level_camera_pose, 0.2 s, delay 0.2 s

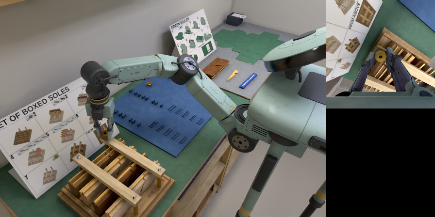R -195 661 653, 0 100 0, 100 0 -8, 28. Base. Camera 831, 2 64 77, 100 -3 0
R451665413500600500600500492028 B500500500

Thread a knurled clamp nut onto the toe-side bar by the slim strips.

R451666414500600500583500444019
